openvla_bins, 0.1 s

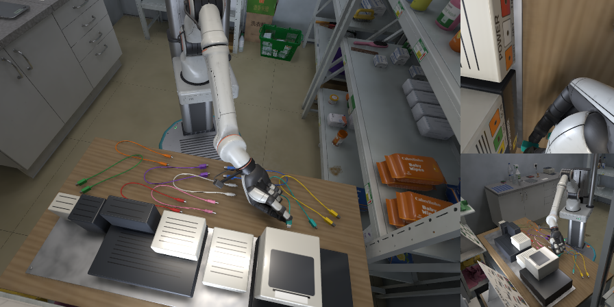R 175 203 726, 76 58 -30, -3 49 87, 0, tips 21 52 177, 23 79 178, 9 64 89, -14 61 79, -31 59 72. Base. Camera 810, 5 -57 -82

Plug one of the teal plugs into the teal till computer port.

126 132 126 126 129 127 0 128 128 128 128 128 128 128 128 128 128 128 128 128 128 128 128 128 128
